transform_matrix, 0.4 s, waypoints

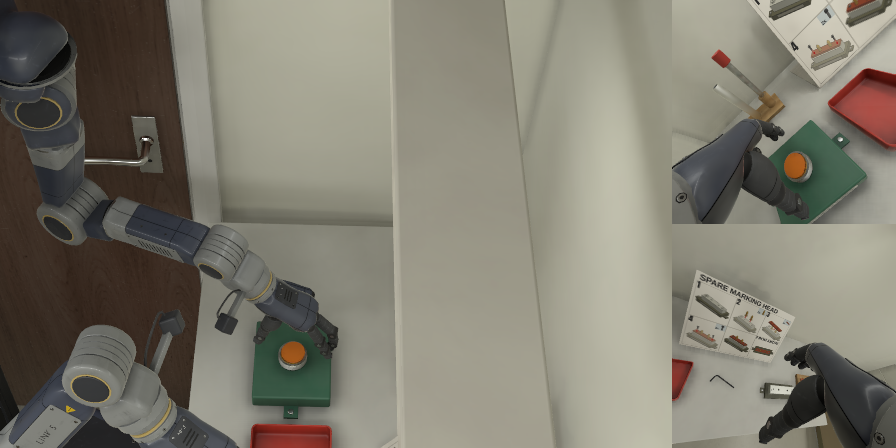R 566 -174 402, 0 0 -100, 100 0 0, 96, tips 15 -12 123, 21 106 124, 4 106 125, -13 107 122, -28 104 102. L 482 218 73, 0 0 -100, -96 -27 0, 96, tips 15 12 123, 23 -106 124, 6 -106 125, -10 -40 66, -22 -39 59. Base. Camera 918 -650 1664, -24 56 -79, 91 42 2
right matrix: 0.000 1.000 -0.002 0.566 1.000 0.000 0.000 -0.174 0.000 -0.002 -1.000 0.402; gripper: 0.096; thumb: 0.015 -0.012 0.123; index: 0.021 0.106 0.124; middle: 0.004 0.106 0.125; ring: -0.013 0.107 0.122; little: -0.028 0.104 0.102
left matrix: 0.267 -0.964 0.001 0.482 -0.964 -0.267 -0.002 0.218 0.002 0.000 -1.000 0.073; gripper: 0.096; thumb: 0.015 0.012 0.123; index: 0.023 -0.106 0.124; middle: 0.006 -0.106 0.125; ring: -0.010 -0.040 0.066; little: -0.022 -0.039 0.059
base: 0.000 0.000 0.000

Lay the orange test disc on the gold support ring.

right matrix: 0.000 1.000 -0.001 0.566 1.000 0.000 0.000 -0.175 0.000 -0.001 -1.000 0.402
left gripper: 0.076; thumb: 0.015 0.011 0.123; index: 0.016 -0.106 0.124; middle: 0.005 -0.047 0.093
